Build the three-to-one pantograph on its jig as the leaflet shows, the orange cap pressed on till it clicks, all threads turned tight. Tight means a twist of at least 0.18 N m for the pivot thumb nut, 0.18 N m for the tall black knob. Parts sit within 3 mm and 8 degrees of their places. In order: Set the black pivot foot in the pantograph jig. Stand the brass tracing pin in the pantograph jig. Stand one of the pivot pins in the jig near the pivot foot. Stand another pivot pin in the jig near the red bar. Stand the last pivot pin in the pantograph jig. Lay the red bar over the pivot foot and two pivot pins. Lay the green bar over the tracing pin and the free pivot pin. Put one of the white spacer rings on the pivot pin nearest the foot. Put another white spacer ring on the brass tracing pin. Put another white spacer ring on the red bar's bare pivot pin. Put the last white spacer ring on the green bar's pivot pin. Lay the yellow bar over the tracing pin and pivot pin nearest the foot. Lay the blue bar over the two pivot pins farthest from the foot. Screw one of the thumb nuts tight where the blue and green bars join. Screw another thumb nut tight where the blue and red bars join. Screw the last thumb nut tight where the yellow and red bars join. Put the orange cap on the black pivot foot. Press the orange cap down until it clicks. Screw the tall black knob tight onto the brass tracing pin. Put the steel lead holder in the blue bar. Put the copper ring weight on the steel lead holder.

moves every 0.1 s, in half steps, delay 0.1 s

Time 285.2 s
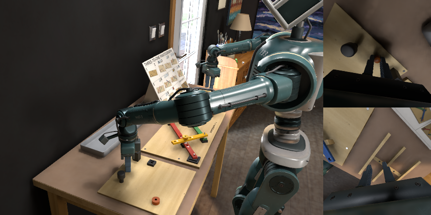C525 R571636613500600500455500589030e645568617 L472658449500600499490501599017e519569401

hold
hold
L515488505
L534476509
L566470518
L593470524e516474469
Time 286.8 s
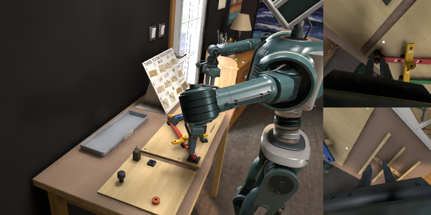C525 R571636613500600500455500589030e645567617 L533647466499600499490501599017e521565396

L514512503
hold
hold
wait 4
L497504499
L497508499
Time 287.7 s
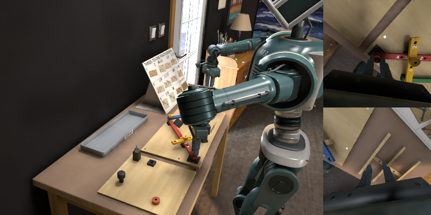C525 R571636613500600500455500589030e645567617 L535649466500600499490501599017e520567398

L499510498
L500510500
L500510500
L500496500
hold
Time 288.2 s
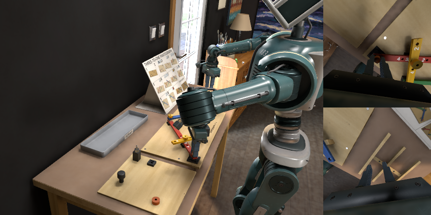C525 R571636613500600500455500589030e645567617 L535652466500600499490501599017e520568398

hold
hold
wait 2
L504502500
L506502499
L503502501
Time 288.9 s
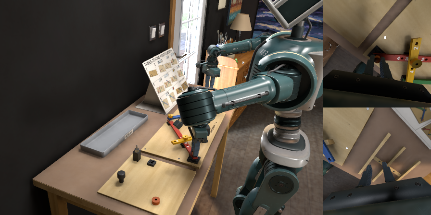C525 R571636613500600500455500589030e645567617 L536650466499600499490501599017e520568398

L499502503
hold
L496502500
L498500497
L500500496
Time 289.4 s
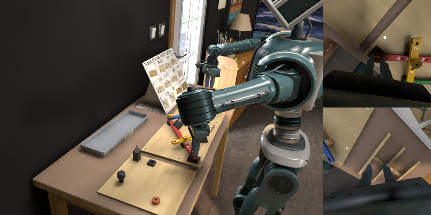C525 R571636613500600500455500589030e645567617 L535651466500600499490501599017e520568398

L503500498
L504500500
hold
L501502502
hold
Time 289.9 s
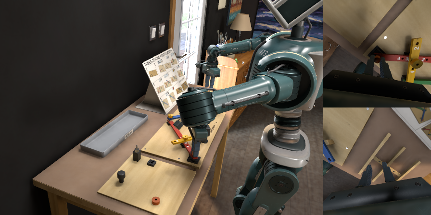C525 R571636613500600500455500589030e645567617 L535651466499600499490501599017e520568398

L500500500
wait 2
L500502500
L500506500
L500508500
hold
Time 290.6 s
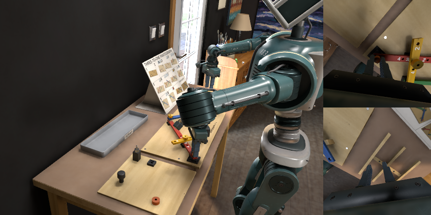C525 R571636613500600500455500589030e645567617 L535652466500600499490501599017e520568398

hold
L500500500
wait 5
L500500500500500500511
hold
hold
hold
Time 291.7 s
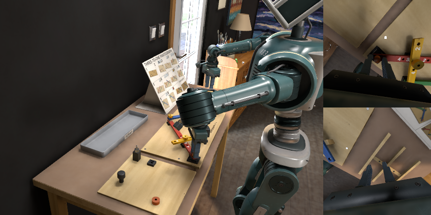C525 R571636613500600500455500589030e645567617 L535652466500600499490501599028e520568398

L500494500
L498482501
L498476501
L500484500
L500494500
hold
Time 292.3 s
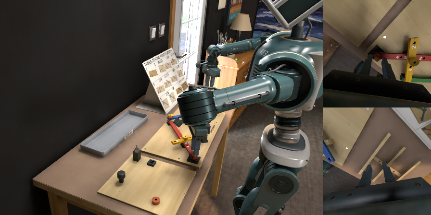C525 R571636613500600500455500589030e645567617 L535648466500600499490501599028e520567398

hold
L500500500500500500472
hold
hold
hold
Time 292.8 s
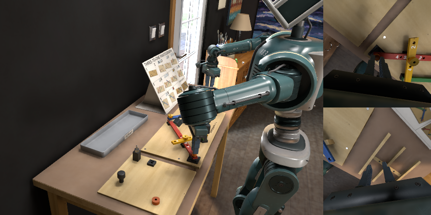C525 R571636613500600500455500589030e645567617 L535648466500600499490501599005e520567398

hold
hold
hold
L500506500
L500512500
L500514500
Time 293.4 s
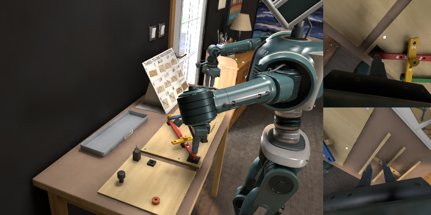C525 R571636613500600500455500589030e645567617 L535649466500600499490501599000e520567398

L500518500
L500522500
L500522500
hold
L500524500
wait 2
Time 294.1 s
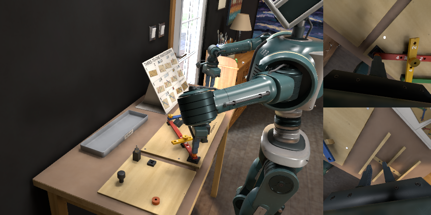C525 R572636613500600500455500589030e645567617 L535649466499600499490501599000e520567398

L490498495502496499500
L475476487502490499540
L445466473501470502500
L420472458500448500500
L399484448500428500500
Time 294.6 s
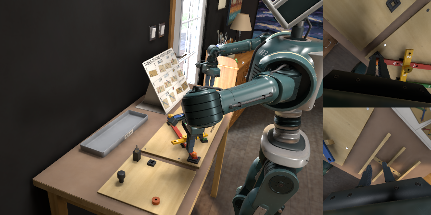C525 R571636613500600500455500589030e645567617 L525644461499600499469501595017e525565390

L388490445500416500500
L387494444500412500500e519490474
L388496443500412500500
L388496445501414502500
L388500443500412500500
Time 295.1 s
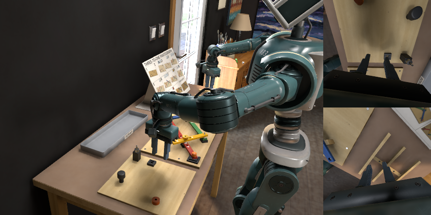C525 R571636613500600500455500589030e645567617 L495642446500600499411500545040e530563384

L391502446500412500500
L396506447498416501500
L411508456498430501500e482500523
L430514464500446500500e479502527
L456518478501468502500
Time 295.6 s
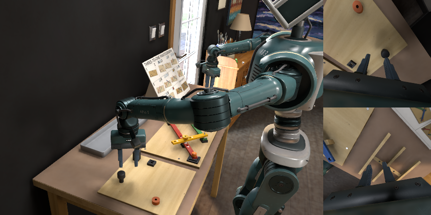C525 R571636613500600500455500589030e645567617 L471644434501600499402500478040e526564389

L480524491
L494516499
hold
L500500500498500501500
hold
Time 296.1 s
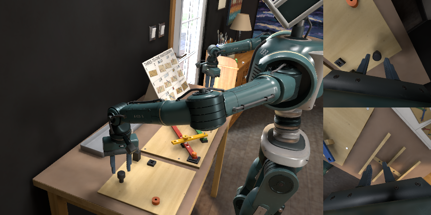C525 R571636613500600500455500589030e645567617 L468647432500600499404499473040e525566391

hold
Re502510499 L501510502e501512497
L501520502
L500526500
L500524500
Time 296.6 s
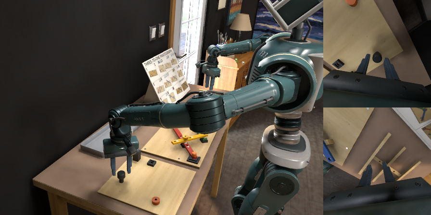C525 R571636613500600500455500589030e645568617 L468651433500600498404499473040e524568391

L502520499
L500512500500500500460
hold
L500502500
hold
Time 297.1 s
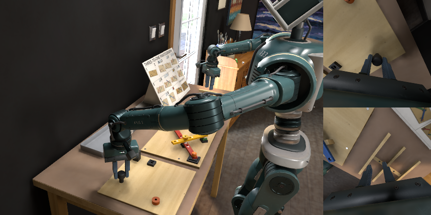C525 R571636613500600500455500589030e645568617 L468654433500600498404499473026e524569392

hold
hold
L509482506500498500500
L520462516500492500500
L545452538500476500500
L570456560500462500500
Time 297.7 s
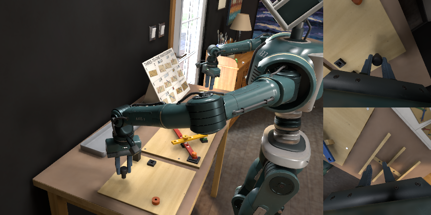C525 R571636613500600500455500589030e645568617 L473647436499600498406499465026e526567389

L589464574500448500500e503482493
L596470581502436499500e497484502
L600476584502430499500e490490514
L601480585501430497500e483496525
L601484585501432497500e475500535
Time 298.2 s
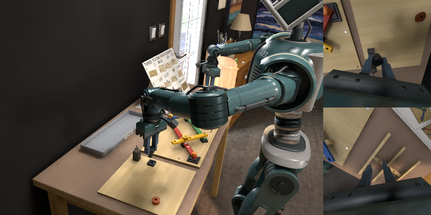C525 R571636613500600500455500589030e645568617 L498640457499600498439498421026e524563391

L603486584502430499500e472496546
L603490584502430499500
L601492585502430499500
L601494585501430497500
L601496585500430500500
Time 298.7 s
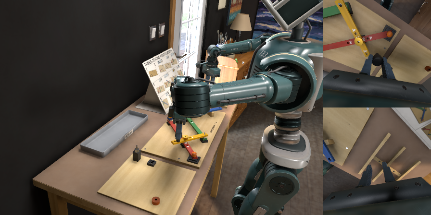C525 R571636613500600500455500589030e645568617 L521637477499600498490498400026e518564403

L600498584500430500500
L597502579502434499500e480516614
L583506568502444499500
L567512555502458499500
L544516536502476499500
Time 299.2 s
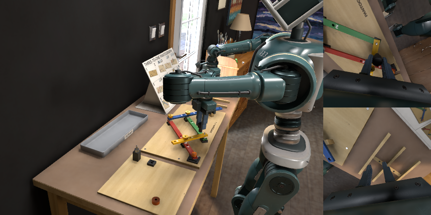C525 R571636613500600500455500589030e645568617 L547638499499600498547499412026e511569435

L522520519502490499500
L507514507500496500500
hold
hold
hold
hold
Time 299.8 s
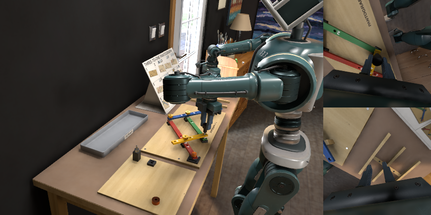C525 R571636613500600500455500589030e645568617 L550641501499600498551499414026e511572439

L500504500
L500508500
L500510500
L500510500
L500508500
hold
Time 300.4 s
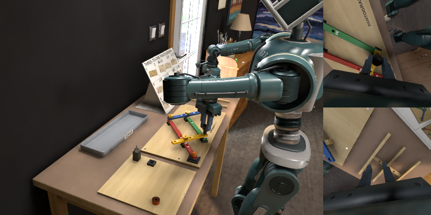C525 R571636613500600500455500589030e645568617 L550643501499600498551499414026e511573440

L500500500
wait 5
L500500500500548500500
L500500500500596500500
L500500500499616498500e498480504
L500500500499618498500
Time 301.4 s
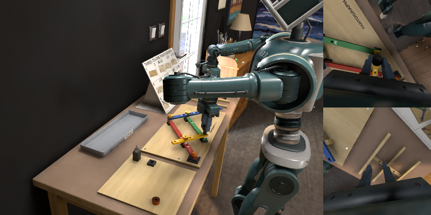C525 R571636613500600500455500589030e645568617 L550643501499600498510498401026e511571440

L500500500499620498500e498474508
L501500502500620500500
L501500502500618500500
L502500499499614498500
L500500500501588497500e500482504
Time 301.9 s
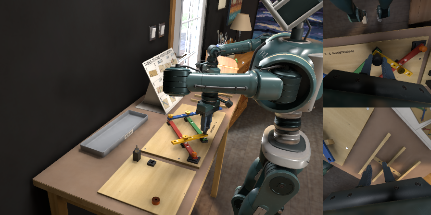C525 R571636613500600500455500589030e645568617 L550643501498600498417498444026e511566442

L502500499499558498500
L502500499500542500500
L502500499500540500500
L500500500499540498500
L500500500499544498500
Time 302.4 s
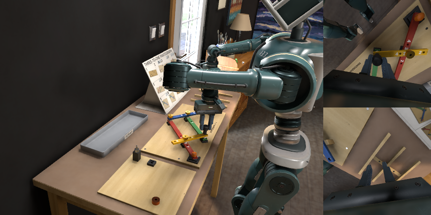C525 R571636613500600500455500589030e645568617 L550643501498600498400498491026e511563443

L502500499499570498500
L502500499500600500500e500486504
L503500501500616500500
L503500501499618498500e501478509
L500500500499618498500
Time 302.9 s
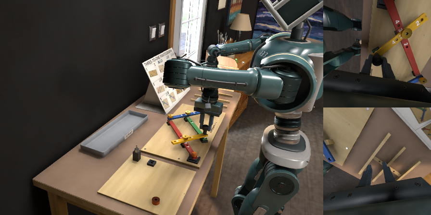C525 R571636613500600500455500589030e645568617 L550643501498600498424500565026e511560444

L500500500499620498500
L500500500500620500500
L501500502500620500500
L501500502500618500500e503482508
L501500502502618499500
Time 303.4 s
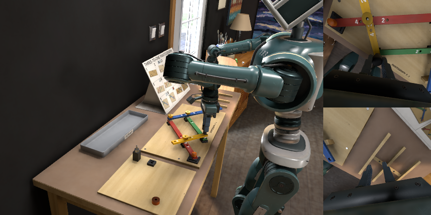C525 R571636613500600500455500589030e645568617 L550643501499600498511502599026e511557445

L501500502502620499500
L501500502502620499500e503486505
L501500502500620500500
L501500502500620500500
L501500502502620499500e502488503
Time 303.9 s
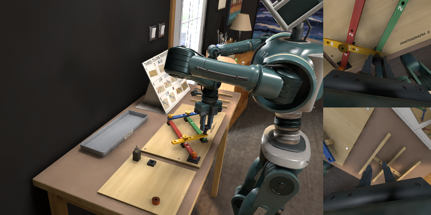C525 R571636613500600500455500589030e645568617 L550643501499600498593502537026e512553447

L501500502501610497500
L501500502502572499500
L501500502502528499500
hold
hold
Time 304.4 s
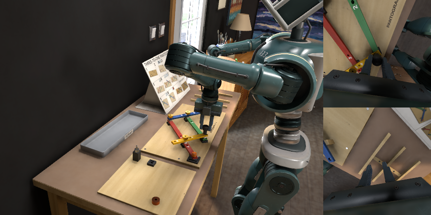C525 R571636613500600500455500589030e645568617 L550643501499600498593501464026e512551448

L502500503502450499510
L501500502502400499507
L500500500500376500500e497510495
L499500498500376500500
L500502500500376500500
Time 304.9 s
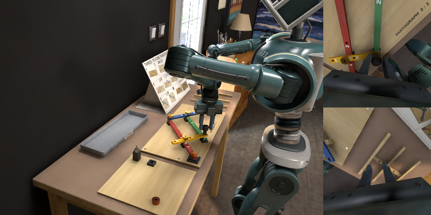C525 R571636613500600500455500589030e645568617 L550643501499600499595501531033e512553447

L500502500500376500500e497516492
L498500501498376501500
L500498500498376501500
L499500498500376500500e497510492
L500500500501376502500
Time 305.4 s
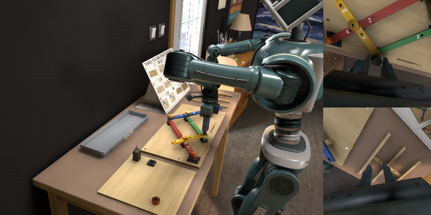C525 R571636613500600500455500589030e645568617 L550643501499600498513502599033e511557445

L500500500500376500500
L500500500500376500500
L499502498500376500500e500514496
L499500498500376500500
L500500500500376500500
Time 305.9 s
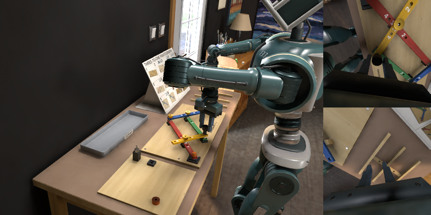C525 R571636613500600500455500589030e645568617 L550643501499600498416500555033e511561443

L500500500500376500500
L500500500498378501500e498514497
L500500500500376500500
L500500500500376500500
L500500500500376500500
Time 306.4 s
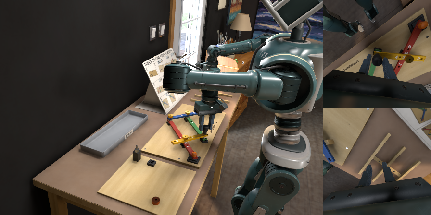C525 R571636613500600500455500589030e645569617 L550643501499600498414498448033e511566442

L500500500500376500500e500518493
L500502500500376500500
L500500500500376500500
L499500498500392500487e502514496
L499500498500476500500
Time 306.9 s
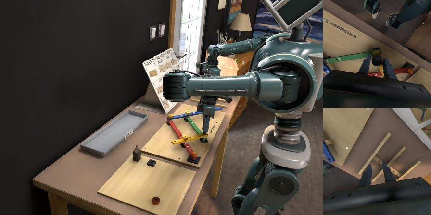C525 R571636613500600500455500589030e645568617 L550643501500600498509499400032e511571440

L500500500500568500500
L501500502500614500500
L501500502500624500500e500480512
L501500502500624500500
L501500502500624500490e500476512
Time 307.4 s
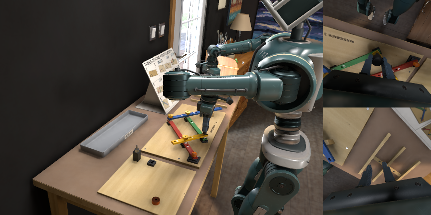C525 R571636613500600500455500589030e645568617 L550643501499600498454498411026e511569441

L501500502500624500500
L501500502501626497500
L500500500501624497500e501478506
L503500501502624499500
L503500501500624500500
